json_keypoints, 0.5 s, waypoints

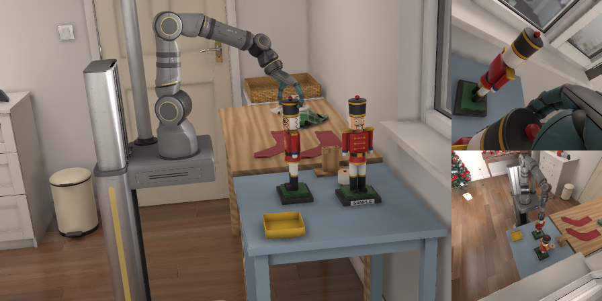R 446 5 339, -1 1 -100, 76 -65 -2, 61, tips 13 2 104, 18 77 105, 3 76 105. Base. Camera 139 -1852 822, 4 95 -32, 99 -7 -8
{"arm": {"points": [447.7, 4.2, 458.9, 415.1, 31.5, 339.5, 476.7, -21.7, 338.2], "thumb": [12.7, 2.3, 104.4], "index": [17.8, 76.5, 105.2], "middle": [3.4, 75.9, 105.4]}, "base": [0.0, 0.0, 0.000]}

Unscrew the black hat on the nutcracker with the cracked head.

{"arm": {"points": [448.2, 2.4, 459.9, 463.3, 40.2, 339.9, 433.6, -35.1, 339.8], "thumb": [12.6, 2.1, 104.4], "index": [17.8, 76.9, 105.2], "middle": [3.4, 75.8, 105.4]}, "base": [0.0, 0.1, 0.000]}
